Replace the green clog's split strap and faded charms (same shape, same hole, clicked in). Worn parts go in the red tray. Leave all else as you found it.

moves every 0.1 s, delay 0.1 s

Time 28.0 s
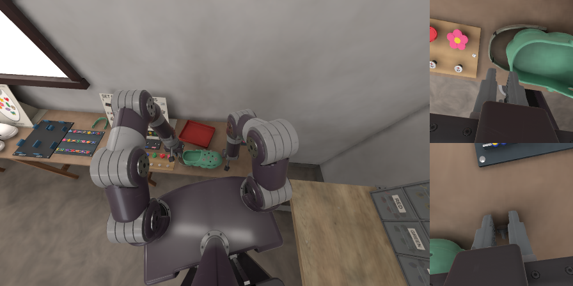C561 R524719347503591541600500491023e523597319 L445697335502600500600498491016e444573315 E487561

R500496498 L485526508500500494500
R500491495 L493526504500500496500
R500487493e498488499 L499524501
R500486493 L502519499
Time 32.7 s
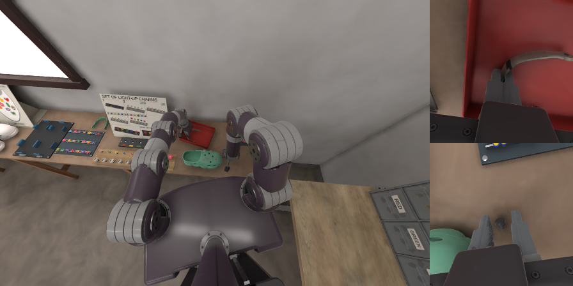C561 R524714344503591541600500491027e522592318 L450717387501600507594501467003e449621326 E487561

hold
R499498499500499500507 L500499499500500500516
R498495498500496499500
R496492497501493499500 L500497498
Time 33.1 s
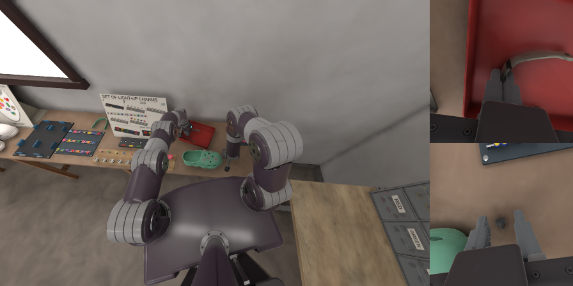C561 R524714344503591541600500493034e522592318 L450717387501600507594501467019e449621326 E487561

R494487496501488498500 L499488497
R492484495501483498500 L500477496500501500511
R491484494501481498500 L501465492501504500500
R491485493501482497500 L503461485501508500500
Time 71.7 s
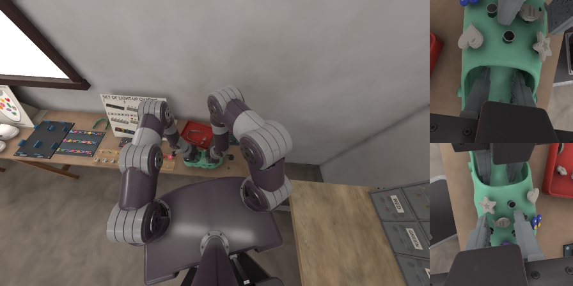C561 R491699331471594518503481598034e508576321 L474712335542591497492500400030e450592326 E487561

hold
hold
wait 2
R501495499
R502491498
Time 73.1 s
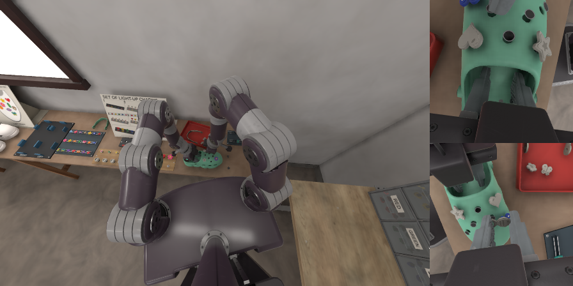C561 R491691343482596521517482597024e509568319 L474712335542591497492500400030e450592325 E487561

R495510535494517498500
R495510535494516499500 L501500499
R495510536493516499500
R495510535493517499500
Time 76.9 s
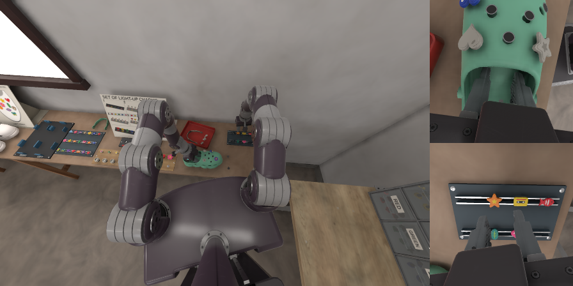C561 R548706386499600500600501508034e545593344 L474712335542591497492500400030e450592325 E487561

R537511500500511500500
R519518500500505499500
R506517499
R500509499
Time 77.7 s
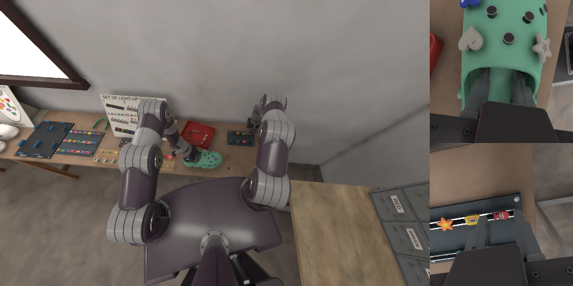C561 R564714387500600500600500492034e555602344 L474712335542591497492500400030e450592325 E487561

R499511498500499500500
R499512498
R500509498
hold
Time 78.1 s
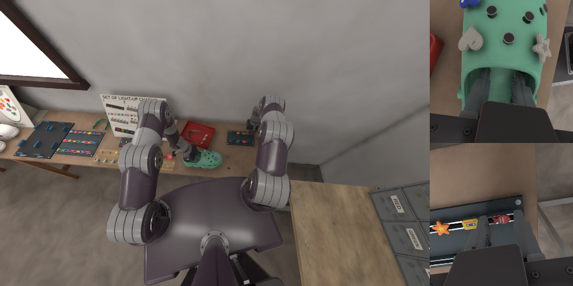C561 R564718386500600500600500493034e555606344 L474712335542591497492500400030e450592325 E487561

R499500499
hold
hold
R499499500
R499498500501500500466
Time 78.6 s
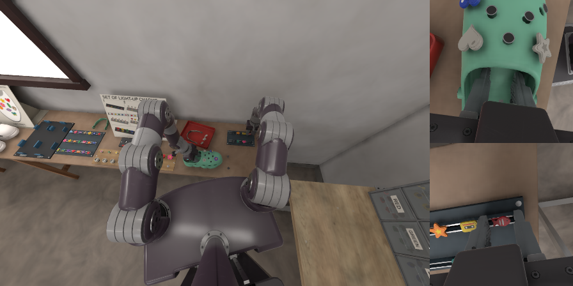C561 R564719387500600500600500493034e555607345 L474712335542591497492500400030e450592325 E487561

hold
hold
hold
R500497499
R500490499
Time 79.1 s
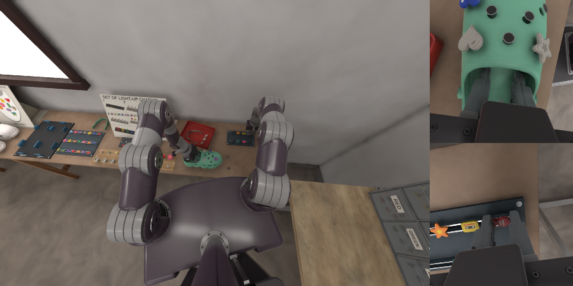C561 R564719387500600500600500493024e555606344 L474712335542591497492500400030e450592325 E487561

R499482498500499500500
R494473494500496500500
R488469490501492500500
R482476485502487500500
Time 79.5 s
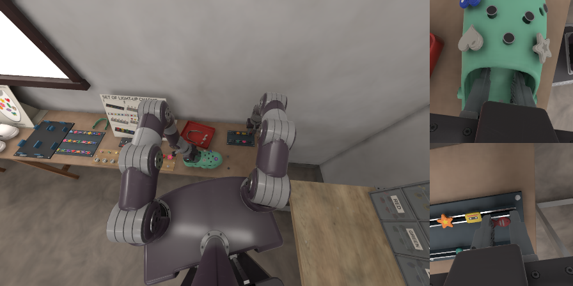C561 R563712386500600501600500495024e554599344 L474712335542591497492500400030e450592325 E487561

R477485481503483500500
R474490480504482499500
R474491479504482498500
R475492479503481498500
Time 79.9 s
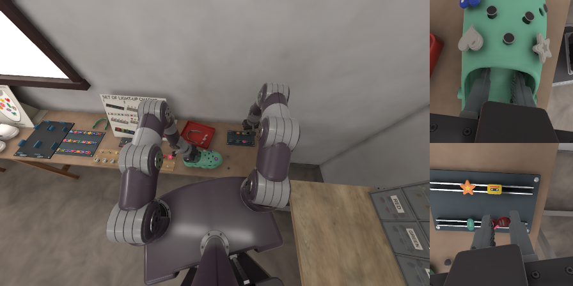C561 R554704379500600506598499518024e549587340 L474712335542591497492500400030e450592325 E487561

R475492480503481498500
R474492480503482498500
R474491479503482499500
R474491479503482499500
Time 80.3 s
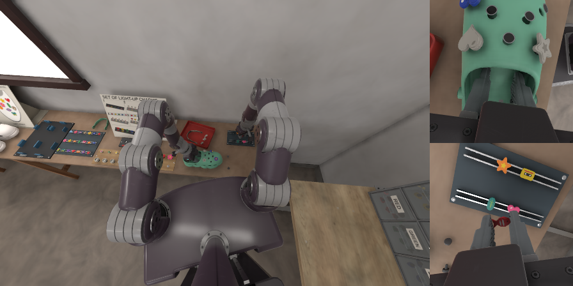C561 R543701370501599512589494544024e541579337 L474712335542591497492500400030e450592325 E487561

R474492479503482499500
R474492480504482499500e482488495 Le500501499
R473492479504482499500
R472492479503482499500
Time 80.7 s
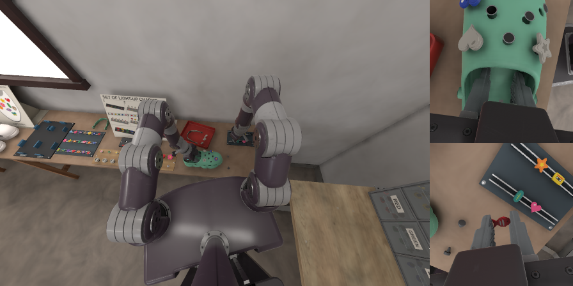C561 R534698363499599516576490564024e535574333 L474712335542591497492500400030e450592325 E487561

R473492479503482499500
R473492479504481499500
R473492479504481500500
R473492479503482502500
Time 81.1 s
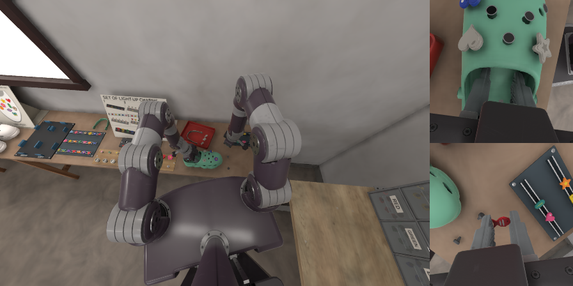C561 R521695353495597522552483584023e526570328 L475713335542591497492500400030e450593325 E487561

R474492479502482503500
R474492481501482505500
R475493481501482506500
R475494480501482507500
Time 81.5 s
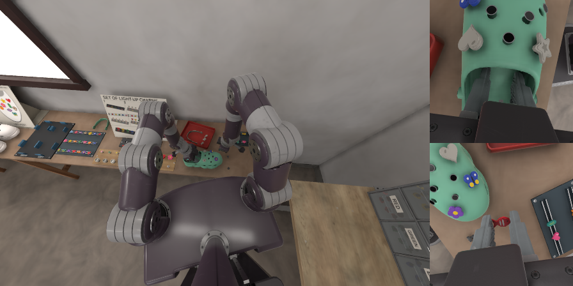C561 R510692344486596523528481594023e521567323 L475713335542591497493500400030e450593325 E487561

R475496479500483507500
R475501479500487505500
R475507480500491503500
R479512482500495502500
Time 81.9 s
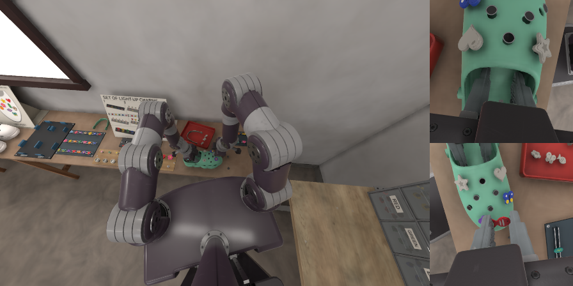C561 R499690336473594520507481598023e516567321 L474713335542591497493500400030e450593325 E487561

R484512486
R491508492
hold
hold
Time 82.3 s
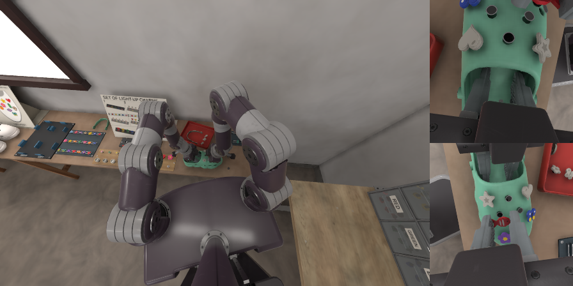C561 R493695330471594519503481598023e509572320 L475713335542591497493500400030e450593325 E487561

hold
R499505500
R498511500
R498512500
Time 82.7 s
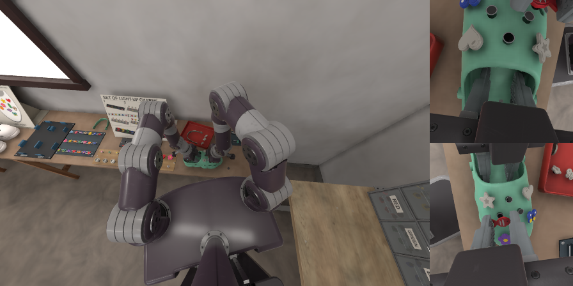C561 R492696330470594518503481598023e509573320 L474713335542591497493500400030e450593325 E487561

R497509501
R498505500
hold
hold
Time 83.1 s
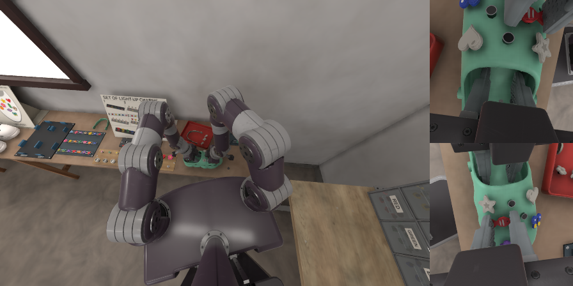C561 R491700331471594518503482598023e507577322 L475713335542591497493500400030e450593325 E487561

R498505500
R497508501
R497509501
R498508501
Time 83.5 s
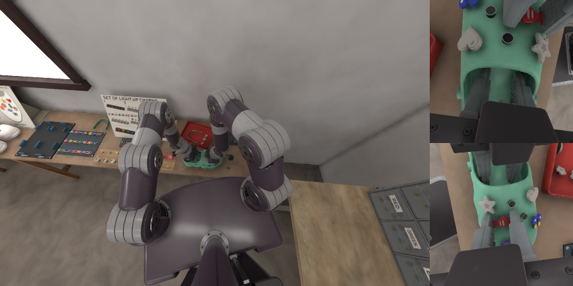C561 R491700332470594519503481598024e507577322 L474713336542591497492500400030e449593326 E487561

R500502500
R501497499
R501496498
hold
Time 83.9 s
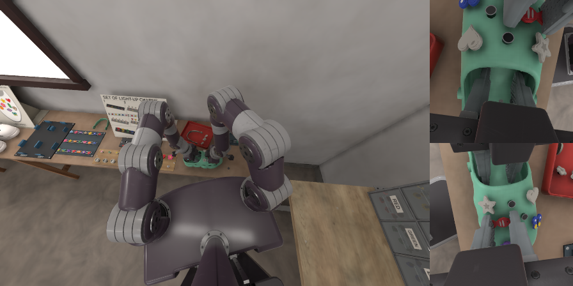C561 R491700331470594518503482598023e508577321 L475713335542591497493500400030e450593325 E487561

hold
hold
R502497499
hold
R501498499
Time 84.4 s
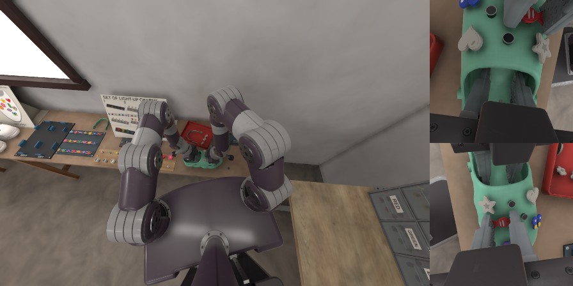C561 R491700331470594519503481598023e508577321 L475713335542591497492500400030e450593325 E487561

R500500499500500500510
R500501499
hold
hold
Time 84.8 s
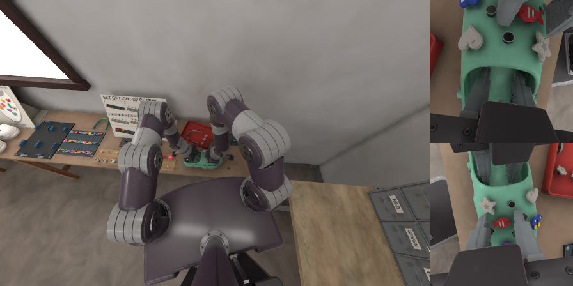C561 R491700331470594519503481598033e507577321 L474713335542591497492500400030e450593325 E487561

hold
R501495499
R503490500499501498500
R503489502499502494500
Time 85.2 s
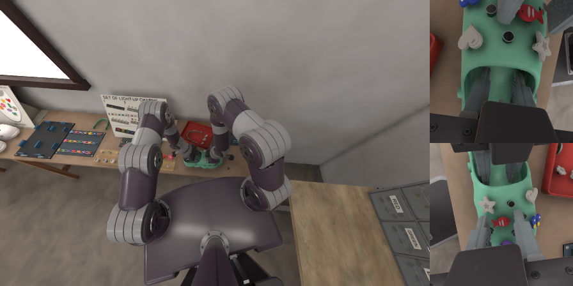C561 R492699331471594518503482598033e508576321 L475713335542591497492500400030e450593325 E487561

R502492506501503488500
R499494509498503486500
R496493511491503487500
R497492513488502489500
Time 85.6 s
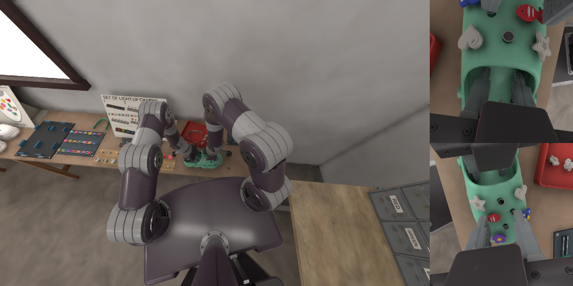C561 R492696334485597518504483598033e505571317 L475713335542591497492500400030e450593325 E487561

R497492511489500492500
R496493509489500495500
R497494507489500497500
R497495506486500499500
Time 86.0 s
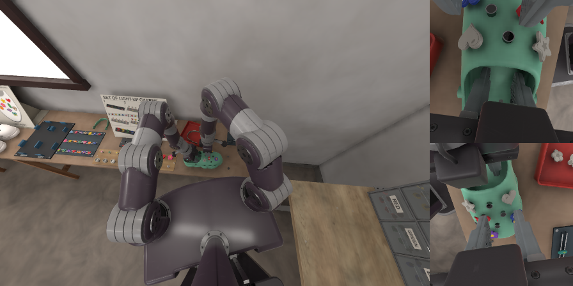C561 R490693339498600499504502600033e504569320 L475713335542591497493500400030e450593325 E487561

R496494506484500502500
R495494506483500506500
R495494505483501508500
R495495504483502509500 L501502499
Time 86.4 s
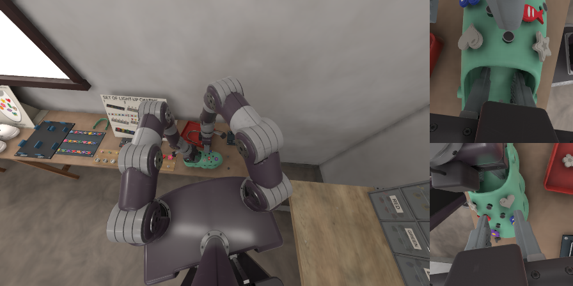C561 R488691341493596475503526597033e507573326 L475713335542591497493500400030e450593325 E487561

R495497503484503509500
R495500504486503508500 L500503499
R497504504488502506500 L501504499
R498513502493501503500
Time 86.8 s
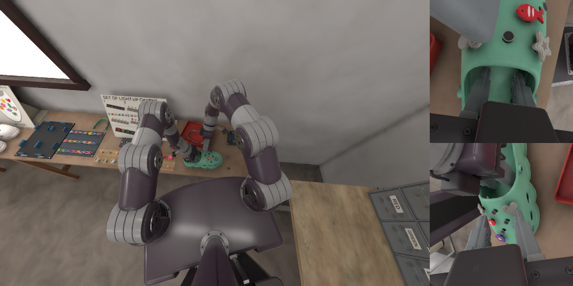C561 R486690343481587454502547588033e511581334 L474713335542591497493500400030e450593325 E487561

R499518500 L501503499
R500511499
R501503499
hold
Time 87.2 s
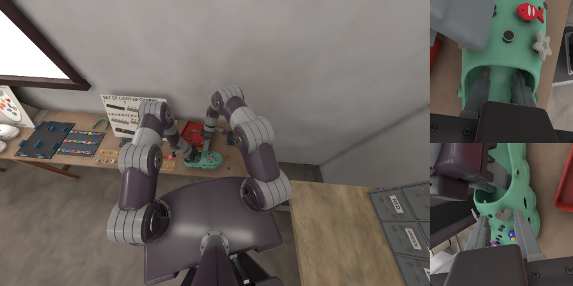C561 R486695344479584450502551586033e512589337 L474713335542591497493500400030e450593325 E487561

R500499499
R500501499
R499506497
R498510496500499500500
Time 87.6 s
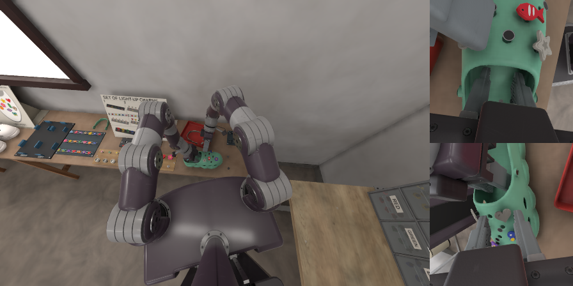C561 R486696344479585451502551586033e512589337 L474713335542591497493500400030e450593325 E487561

R498511495
R499508495
hold
hold
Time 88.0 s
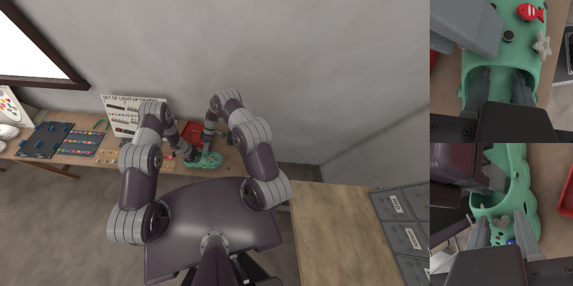C561 R485700342480584450501551586033e511592337 L474713335542591497493500400030e450593325 E487561

hold
R500500499500500500466
hold
hold
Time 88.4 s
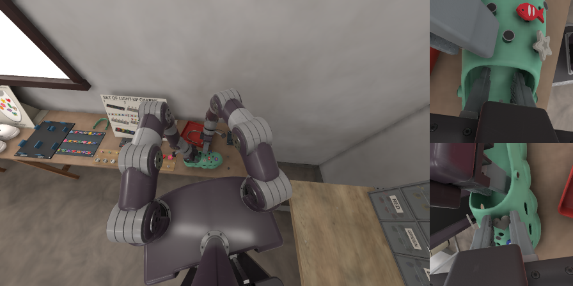C561 R485700342480584450501551586023e511592338 L474713335542591497493500400030e450593325 E487561

hold
R501499500
R501496502
R502491505
R502485508
R500482510502501500500
R496481515504504499500
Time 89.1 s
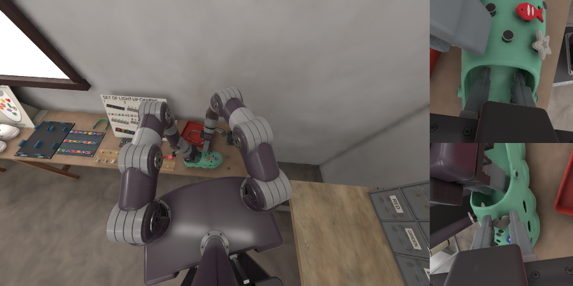C561 R485698343480585451502551586023e511590337 L475713335542591497493500400030e450593325 E487561

R494484521506507497500 L501502498
R494495523507511495500 L501500498
R494506523508513493500 L501499498
R494510524508514493500
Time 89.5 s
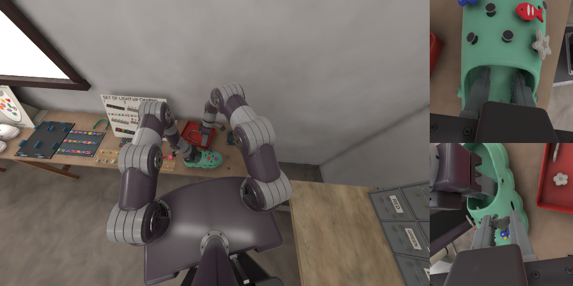C561 R483692352479589460513543589023e512586337 L475713335542591497493500400030e450593325 E487561

R494510523508515493500
R495510523509515492500
R495510523509514492500
R494509524508514492500
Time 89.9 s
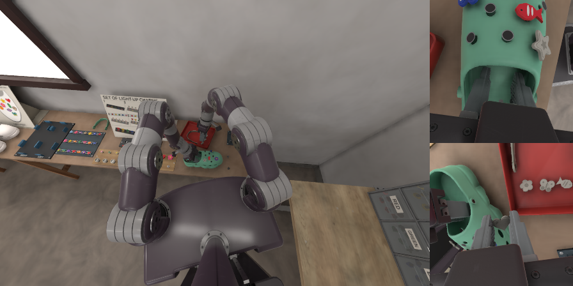C561 R481696361482594472534532588023e509588337 L475713335542591497493500400030e450593325 E487561

R495510523508514492500
R495511523509514492500
R496513522509514492500
R496516521508514493500
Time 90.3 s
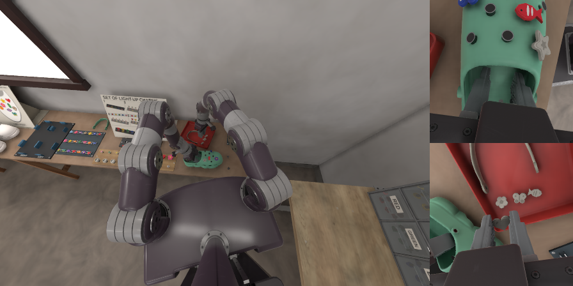C561 R479701372490599487555517582023e505594337 L475713335542591497493500400030e450593325 E487561

R496522519507512494500
R498529513505508495500
R499532506504504497500
R500529501502502499500
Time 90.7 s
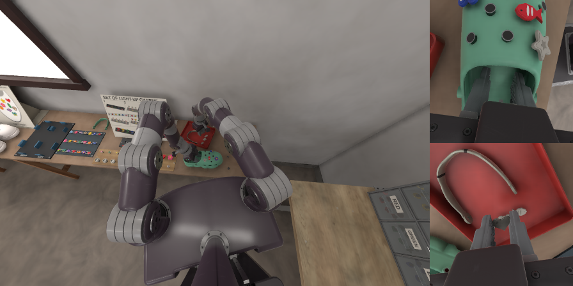C561 R477711382499600498571502570023e502606338 L475713335542591497493500400030e450593325 E487561

R500522499
R500511498
hold
hold
